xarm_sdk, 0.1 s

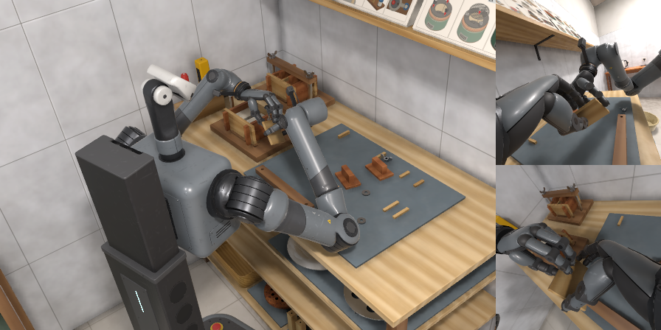R 487 15 172, -34 77 -54, 89 8 -44, 83, tips 16 -5 123, 28 94 125, 6 95 125, -14 42 56. L 492 44 195, -29 -63 -72, -35 77 -53, 26, tips 16 -25 124, 25 -68 125, 6 -68 124, -13 -40 66. Base. Camera -652 -950 1163, 57 56 -60, 63 -77 -12
right.set_servo_cartesian([486.7, 15.1, 172.4, -140.7, -45.5, 65.1])
right.set_gripper_position(738)
right.move_thumb(16.3, -5.3, 123.3)
right.move_index(27.9, 94.4, 124.5)
right.move_middle(5.6, 94.7, 124.6)
right.move_ring(-13.5, 42.5, 56.4)
left.set_servo_cartesian([492.3, 44.0, 195.3, -143.9, -26.2, -173.2])
left.set_gripper_position(231)
left.move_thumb(16.2, -25.2, 123.5)
left.move_index(25.4, -67.9, 124.6)
left.move_middle(5.6, -67.6, 124.2)
left.move_ring(-13.1, -40.4, 66.5)
base.move(0.0, 0.0, 0.0)

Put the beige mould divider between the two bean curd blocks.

right.set_servo_cartesian([486.8, 15.1, 172.6, -140.8, -45.5, 65.1])
right.set_gripper_position(602)
right.move_thumb(16.9, 6.6, 125.1)
right.move_index(27.8, 88.5, 125.1)
right.move_middle(5.6, 89.1, 124.6)
right.move_ring(-13.3, 42.1, 56.6)
left.set_servo_cartesian([491.6, 41.2, 191.6, -143.9, -26.2, -173.1])
left.set_gripper_position(230)
left.move_thumb(16.3, -25.3, 123.6)
left.move_index(25.7, -67.5, 124.6)
left.move_ring(-13.3, -40.4, 66.6)
